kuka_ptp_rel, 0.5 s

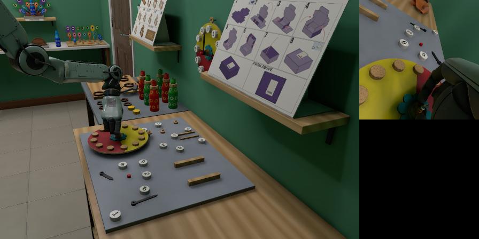R joints 11 21 56 -27 -102 134, 485 -183 48, 0 0 -100, -81 -58 0, 10, tips 16 36 129, 25 76 131, 8 54 75, -14 51 68. Torso joints 826. Base. Camera -303 -932 610, 79 45 -42, 51 -86 2

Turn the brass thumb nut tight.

PTP_REL {A1 -2.38, A2 -8.85, A3 12.84, A4 -7.80, A5 8.37, A6 -21.96}
GRIP(16.8)
SET_thumb({thumb_x -2.3, thumb_y -7.2, thumb_z 1.0})
SET_index({index_x -0.6, index_y 7.2, index_z 1.1})
